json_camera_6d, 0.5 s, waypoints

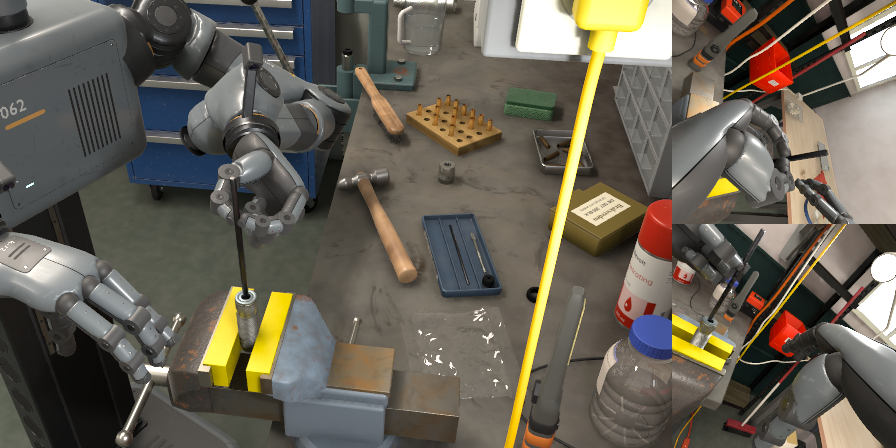R -209 111 656, 32 81 48, 89 -8 -46, 96, tips 17 -13 122, 29 106 123, 6 107 125, -18 107 121. L -98 3 697, -43 55 -72, -83 -56 6, 0, tips 17 -37 108, 24 -51 110, 6 -45 64, -14 -43 57. Camera 728, 0 -80 -60
{"right": {"position": [-0.209, 0.111, 0.656], "rotation": [0.334, -0.575, 0.747, 0.885, -0.081, -0.458], "gripper": 0.096, "thumb": [0.017, -0.013, 0.122], "index": [0.029, 0.106, 0.123], "middle": [0.006, 0.107, 0.125], "ring": [-0.018, 0.107, 0.121]}, "left": {"position": [-0.098, 0.003, 0.697], "rotation": [0.365, -0.621, -0.694, -0.827, -0.559, 0.065], "gripper": 0.000, "thumb": [0.017, -0.037, 0.108], "index": [0.024, -0.051, 0.110], "middle": [0.006, -0.045, 0.064], "ring": [-0.014, -0.043, 0.057]}}

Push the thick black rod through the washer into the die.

{"right": {"position": [-0.209, 0.111, 0.656], "rotation": [0.334, -0.575, 0.747, 0.885, -0.081, -0.458], "gripper": 0.096, "thumb": [0.017, -0.013, 0.122], "index": [0.029, 0.106, 0.124], "middle": [0.006, 0.107, 0.125], "ring": [-0.018, 0.107, 0.121]}, "left": {"position": [-0.097, 0.005, 0.699], "rotation": [0.365, -0.621, -0.694, -0.827, -0.558, 0.065], "gripper": 0.000, "thumb": [0.020, -0.041, 0.107], "index": [0.024, -0.045, 0.105], "middle": [0.006, -0.045, 0.064], "ring": [-0.014, -0.043, 0.057]}}
